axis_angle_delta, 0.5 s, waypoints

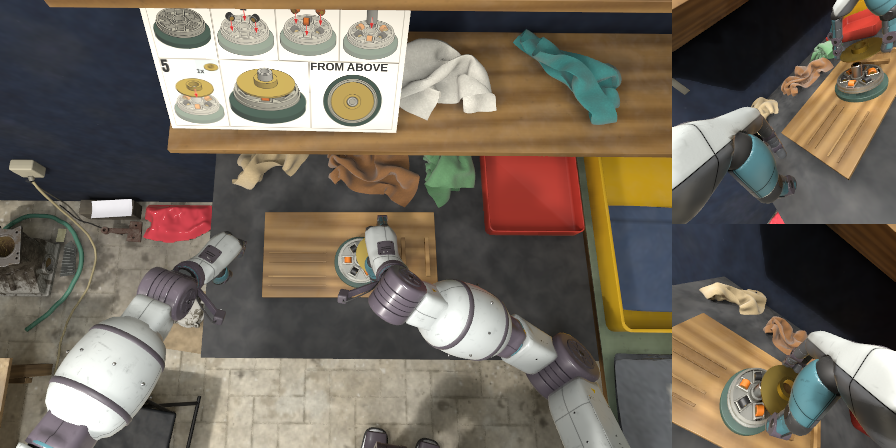R 596 269 114, 0 -1 -100, 98 19 0, 88, tips 22 9 153, 30 117 157, 6 116 154. L 518 592 103, 0 0 -100, -97 25 0, 19, tips 22 -31 153, 23 -85 155, 9 -55 92. Base. Camera 369 321 1209, 25 5 -97, 19 -98 0

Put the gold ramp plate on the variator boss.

right position: -1.0 3.0 -0.7; rotation: 0.96 0.29 0.00 0.4; gripper: 7.3; thumb: 0.0 1.5 0.0; index: 0.0 -0.3 0.1; middle: 0.1 -1.1 -0.1
left position: 0.0 -0.1 0.0; gripper: 1.8; thumb: 0.0 0.0 0.0; index: 0.0 0.0 0.0; middle: 0.0 0.0 0.0
base: 0.0 0.0 0.0
